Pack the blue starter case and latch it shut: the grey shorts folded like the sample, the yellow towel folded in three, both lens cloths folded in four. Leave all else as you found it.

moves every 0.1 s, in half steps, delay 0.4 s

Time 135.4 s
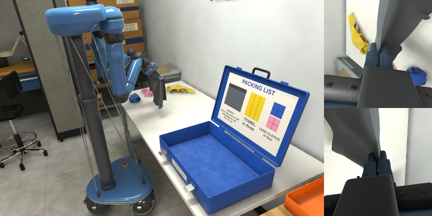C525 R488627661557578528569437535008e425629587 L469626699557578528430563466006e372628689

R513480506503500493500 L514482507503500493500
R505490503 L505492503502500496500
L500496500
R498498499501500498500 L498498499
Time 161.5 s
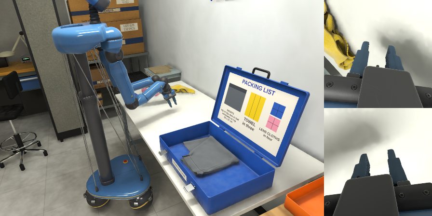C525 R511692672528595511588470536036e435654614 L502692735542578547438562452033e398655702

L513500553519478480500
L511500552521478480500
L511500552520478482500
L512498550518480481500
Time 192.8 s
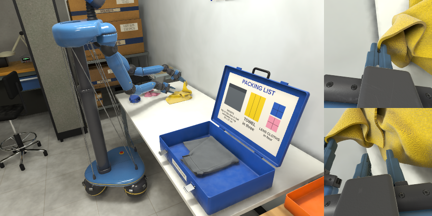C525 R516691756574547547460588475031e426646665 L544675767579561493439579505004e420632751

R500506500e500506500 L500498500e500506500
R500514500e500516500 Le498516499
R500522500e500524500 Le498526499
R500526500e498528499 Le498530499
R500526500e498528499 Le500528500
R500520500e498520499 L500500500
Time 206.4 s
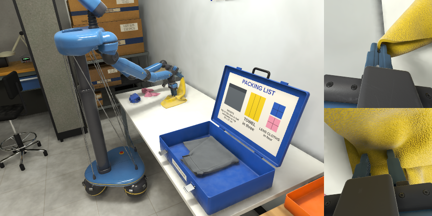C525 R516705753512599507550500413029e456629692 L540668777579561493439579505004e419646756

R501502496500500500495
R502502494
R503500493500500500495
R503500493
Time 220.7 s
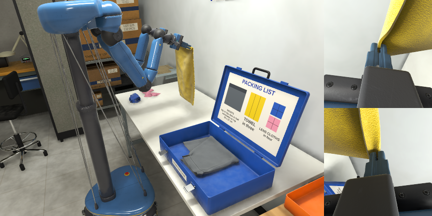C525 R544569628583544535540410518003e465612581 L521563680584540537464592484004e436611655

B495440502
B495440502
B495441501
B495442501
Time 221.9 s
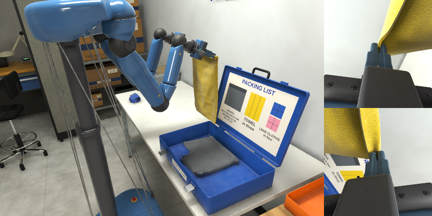C525 R568569556582544536540410518003e490612508 L545563608584540538464592484004e460611582

B496461501
B497464501
B497467501
B497470501
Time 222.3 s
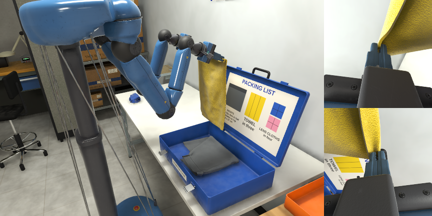C525 R574569540582544537540410518003e495612494 L551563591584540538464592484004e465611568

B498473500
B498477500
B498481500
B499484501
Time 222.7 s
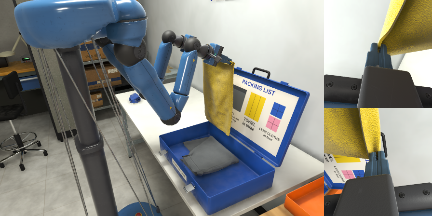C525 R579569524582544537540410518003e501612475 L556563575583540538464592484004e471611549

B499488501
B499492500
B499496500
hold
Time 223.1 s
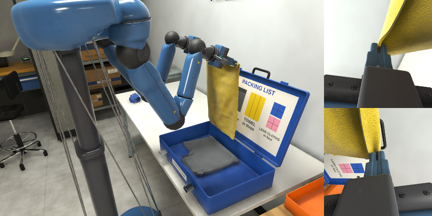C525 R582569515582544537540410518003e505612467 L559563567583540538464592484004e474611541

hold
hold
hold
hold
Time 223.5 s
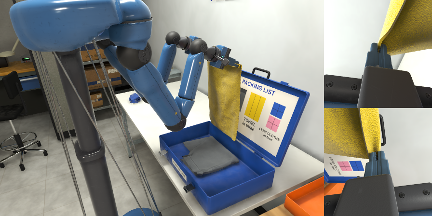C525 R583569513582544537540410518003e505612465 L559563565583540538464592484004e474611539

hold
hold
hold
hold
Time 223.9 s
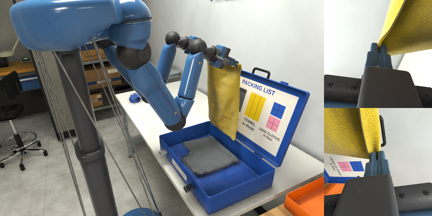C525 R583569514582544537540410518003e505612465 L559563565583540538464592484004e474611539

hold
hold
hold
R500502496500500500500 L500502496
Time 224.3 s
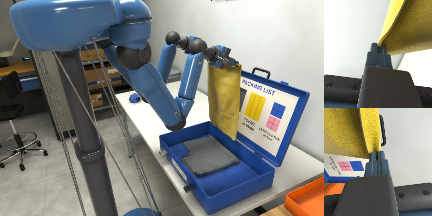C525 R583568514582544537540410518003e505612465 L559563565583540538464592484004e474611539

R499506488499500502500 L500504489499500502500
R498510479498500504500 L502510481498500504500
R500514471498502504500 L503514473498502504500
R502520466498502504500 L503520469498502505500
R502524466498502505500 L504524467498502505500
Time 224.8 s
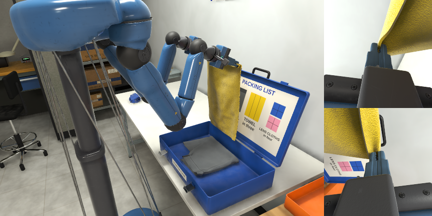C525 R583569513582544537540410518003e505612464 L559563564583540538464592484004e474611538

R501528468497502507500 L505526469498502505500
R501528472496502505500 L506528476497502507500
R502530481496502505500 L503528484497500507500
R500530489497502507500 L501530487497500507500
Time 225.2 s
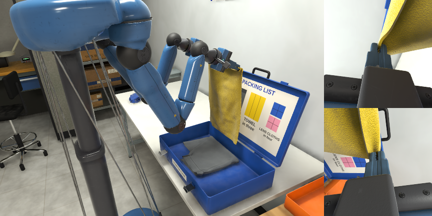C525 R583573507581547536543412519003e504614460 L560567559582544537460590483004e473611535

R501532494496500509500 L501532494496502509500
R501534498495500511500 L501534498494502508500
R502534501495500511500 L502534501496500509500
R502536501495500511500 L504536502495500511500
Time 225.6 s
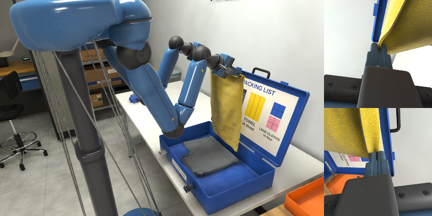C525 R583579502579551534547414520003e502616456 L561572554580548535456588481004e472612534

R504538502495500511500 L504538502494500513500
R505540502494500513500 L505540502495500511500
R505536502495500511500 L505538504496500509500
R505530502496500509500 L505532504496500509500
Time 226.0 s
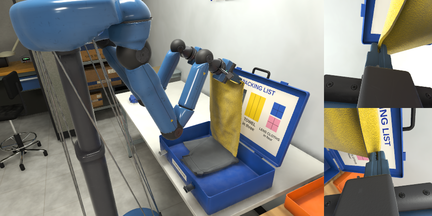C525 R584586501575558532553418522003e501616455 L562580553577554533450584479004e470613534

R504522502497500507500 L504522502
R504514502 L502512501498500504500
R503506499499500502500
L500500500
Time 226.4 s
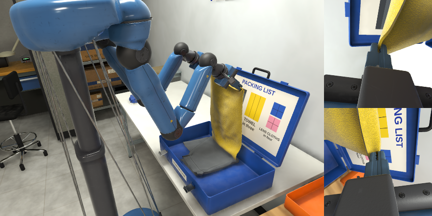C525 R585596502569566529561425525003e501617454 L563590554572562530443578476004e469614535

R498498499
hold
hold
hold
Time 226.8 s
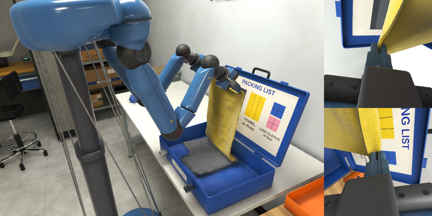C525 R586598502567568529563427526003e501617454 L564592554571564530441577475004e468614535

hold
hold
hold
hold
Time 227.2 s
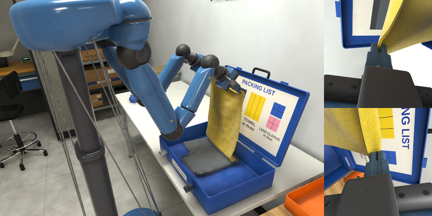C525 R586598502568568529563427526003e501617454 L564592554571564530441577475004e468614535

hold
hold
hold
hold
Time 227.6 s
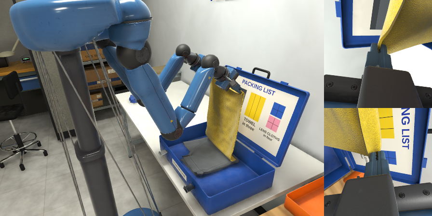C525 R586598502568568529563427526003e501617454 L564592554571564530441577475004e468614535

hold
hold
hold
hold
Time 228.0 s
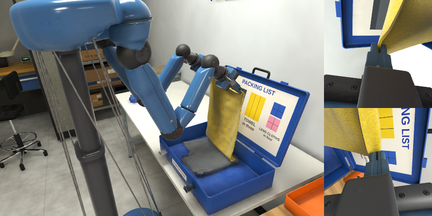C525 R586598502568568529563427526003e501617454 L564592554571564530441577475004e468614535

hold
hold
hold
hold
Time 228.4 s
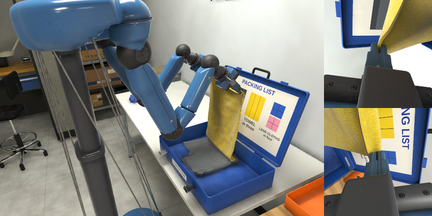C525 R586598502568568529563427526003e501617454 L564592554571564530441577475004e468614535

R496502498499500502500 L496502498501500503500
R493506497 L493504497
R487510494498500504500 L486510496498498504500
R480516491498500505500 L479516493498498505500
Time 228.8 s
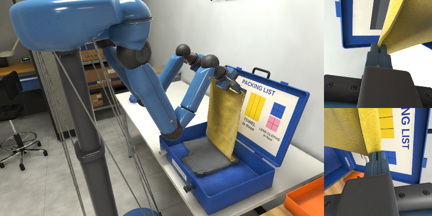C525 R586598502568568529563427526003e501617454 L564592554571564530441577475004e468614535

R475520491497500507500 L475520491497500507500
R472522490497500507500 L472522490497500507500
R473524488495500507500 L472524490497500507500
R473526488495500507500 L472524490499500508500
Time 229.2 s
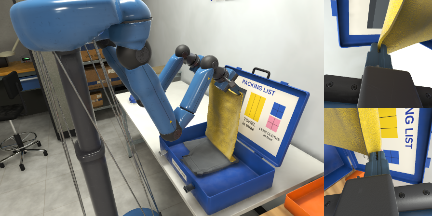C525 R584600501566570528564428527003e500617454 L562594553569566530439575474004e468614535

R472526490496500509500 L472526490499500508500
R474526491496500509500 L474526491497500507500
R474526489496500509500 L474526491496500509500
R473524488497500507500 L472524490496500509500
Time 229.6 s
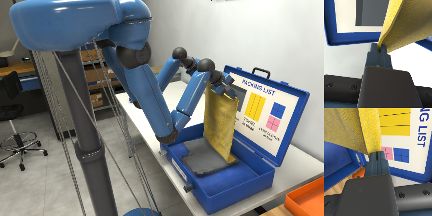C525 R578605499563573526568432529003e496619451 L556599551566570528436571473004e463616534

R473524488496500509500 L472526490496500509500
R473526488496500509500 L474526489496500509500
R474526489496500509500 L474526489496500509500
R474528489495500511500 L474526491497500512500
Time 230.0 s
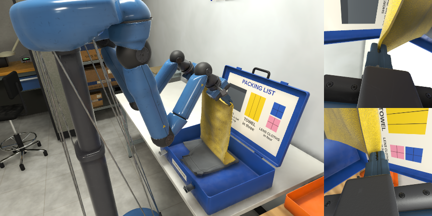C525 R572611496558578524572437530003e491620449 L550605549561574526431567471004e458618534

R474526489495500511500 L474526491497500512500
R474526489496500509500 L474526491496500509500
R474526491496500509500 L474526489496500509500
R474526491496500509500 L474526489496500509500
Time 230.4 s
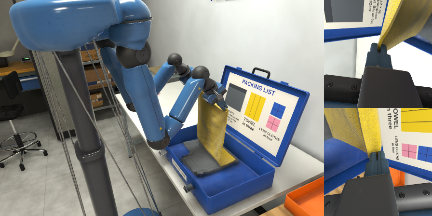C525 R565618494552583522576444533003e486621445 L543612546555580524426560469004e453619534

R476524490496500509500 L475524491496500509500
R480520491496500509500 L479520493497498507500
R487516494 L485514494498498505500
R493510497498500504500 L493508497498500504500
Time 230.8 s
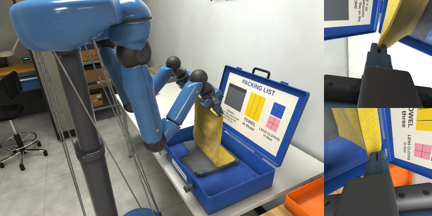C525 R560623492547586519579450534003e483622443 L538617544550584522423555468004e449620534

hold
hold
L500500500
hold
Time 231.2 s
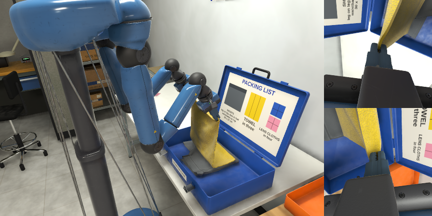C525 R557627490542589518582454535003e480622441 L535621542546586520421550466004e446621533

hold
hold
hold
hold
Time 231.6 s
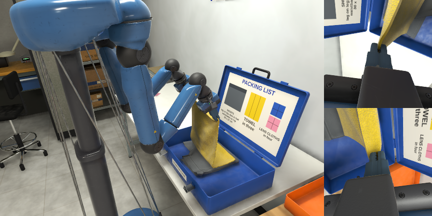C525 R556627490542589517582455535003e480622441 L535621542546587520420550466004e446621534

hold
hold
hold
hold
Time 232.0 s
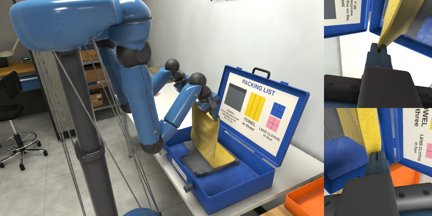C525 R556627490542589517582455535003e480622441 L534621542546587520420550466004e446621534

hold
hold
hold
hold
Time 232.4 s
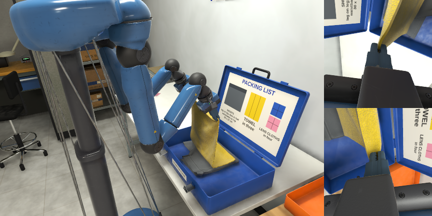C525 R556627490542589518582455535003e480622441 L534621542546587520420550466004e446621534

hold
R495500498500502500500 L497502501501502503500
R488502497499504502500 L496504500501504503500
R482504496499506502500 L493510501499506502500
R478504495499508502500 L491514500499506502500
R485508495498506504500 L494518499498506504500
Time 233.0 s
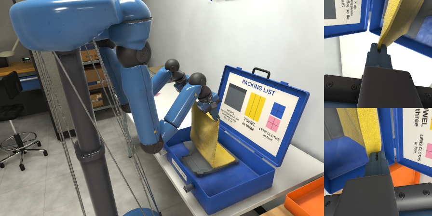C525 R556627490542589518582455535003e480622441 L535621542546587520420550466004e446621534

R495510498498504504500 L499520502498506504500
R504514502498502504500 L507522503
R512518503498500504500 L512522503498500504500
R517520505498500504500 L515522506
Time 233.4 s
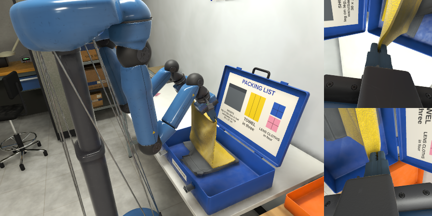C525 R553628489542589516584455531003e478622439 L533624542546587518418549469004e444621534

R519520506500500504500 L518522508498500504500
R521520507498500504500 L521522507
R523522508498500504500 L523520508501500503500
R525524509498500504500 L526520509500500504500
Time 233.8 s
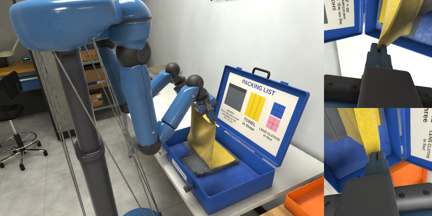C525 R554632489539591514586458531003e479622440 L535629543543589516416546470004e443621534

R527526508498500504500 L526522509
R529526508498500504500 L528522510499500502500
R528524510498502504500 L526522509498500504500
R525524509498502504500 L525520509
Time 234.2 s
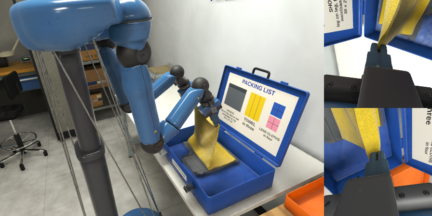C525 R558636491537592513587461531003e481622442 L539633544542589515416545470004e445621535

R525524507498500504500 L525520509499500502500
R524522506498500504500 L523520508498500504500
R521520507500500504500 L521520507
R521520507500500504500 L521522507499500502500
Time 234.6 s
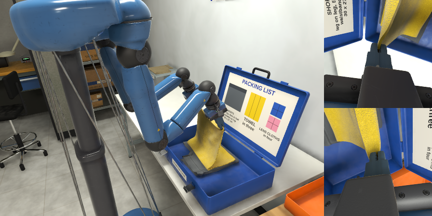C525 R564642493534593512588464531003e485621444 L545639547539591514414542470004e450620535

R519522506498500504500 L521520507499500502500
R519522506498500504500 L520520509500500504500
R521522507498500504500 L518522508
R521520507498500504500 L521520507499500502500
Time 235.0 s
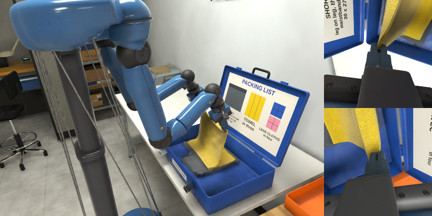C525 R570648495531594511589467531003e490620447 L551644549537592514414540469004e455619536

R521520507498500504500 L519520506499500502500
R521520507498500504500 L518520508499500502500
R519520506498500504500 L521520507498500504500
R519520506498500504500 L521520507
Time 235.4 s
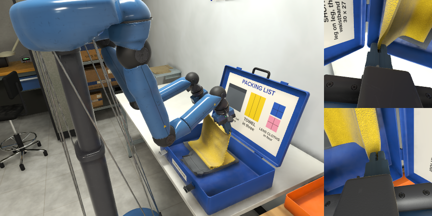C525 R575653497528595510590470532003e494619449 L556649550535593513413538469004e459617537

R521520507498500504500 L519520506499500502500
R517520505498500504500 L517520505499500502500
R515516505498500504500 L515516506
R510510502 L511510505499500502500
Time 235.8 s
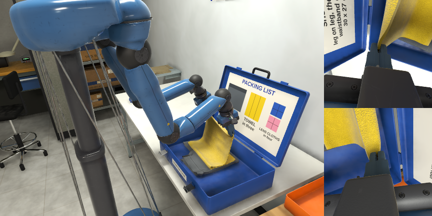C525 R580658499526596509591473532003e499618452 L561654552534593512412536469004e464616538

R506504501 L505506502
R502502501
hold
hold
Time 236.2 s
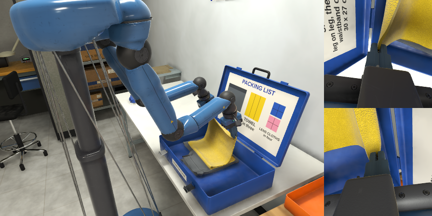C525 R583662500523597508591475532003e502616453 L564657553533594512412535469004e466615538

hold
R502502501 L502502501
R504506502 L504506502
R505514502 L505514502
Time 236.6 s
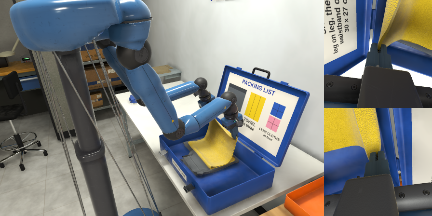C525 R584662500523597508591475532003e503616454 L565658554532594511411534468004e467614538

R505520502499500502500 L507518503
R502522501 L504522502
R498522499 L498522499
R491522496 L491522496501500498500
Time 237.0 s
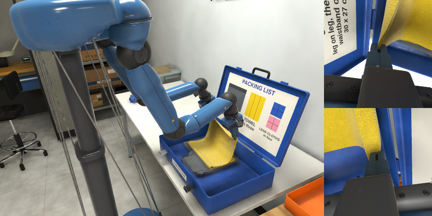C525 R585664501523597508591475532003e503616454 L566660554532594512411534468004e468614539

R484520493499500502500 L485520495502500496500
R477520492 L477520492502500496500
R477520492499500502500 L475520491
R477520492499500502500 L477520492501500498500
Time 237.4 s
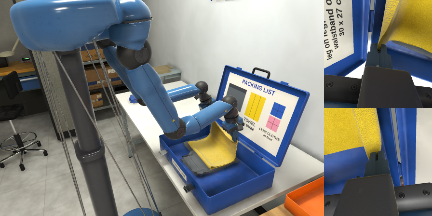C525 R585668501523597508592476532003e504616454 L566665554532594512412534468004e468614539

R479520493499500502500 L481520494502500496500
R481520494499500502500 L481520494
R482520492498500504500 L481520494501500498500
R480520491 L479520493502500496500
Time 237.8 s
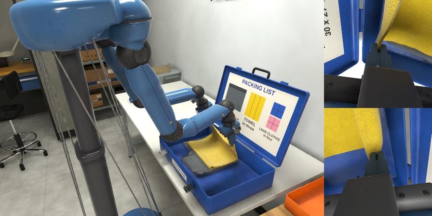C525 R580673499521597507592477533003e500617453 L561669552534593513412537469004e462616538

R479520493499500502500 L481520494
R479520493499500502500 L481520494501500498500
R482520492498500504500 L481518494502500496500
R483518495 L479520493
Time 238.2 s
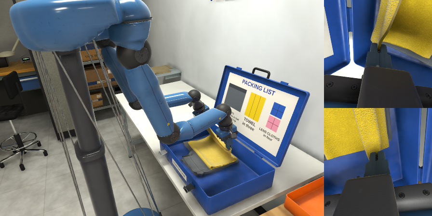C525 R576678497520598507592479533003e497618451 L557674551537592513413539469004e457618537

R481518494 L481520494501500498500
R481520494499500502500 L481520494502500496500
R483520495 L481520494
R484518493 L481520494501500498500
